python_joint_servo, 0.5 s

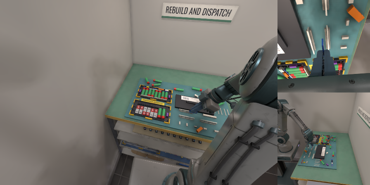R joints 0 10 -26 124 32 62 50, 414 -57 83, 3 43 -90, -100 8 1, 2. Torso joints 373. Base. Camera 3 165 586, 69 13 -72, 18 -98 0
arm.servo_j([-0.009, 0.171, -0.462, 2.158, 0.559, 1.083, 0.870])
arm.gripper.move(0.002)
torso.move(0.373)
base.move(0.000, 0.000, 0.000)

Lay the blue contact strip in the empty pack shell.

arm.servo_j([-0.238, 0.131, -0.302, 2.206, 0.582, 0.889, 1.200])
arm.gripper.move(0.000)
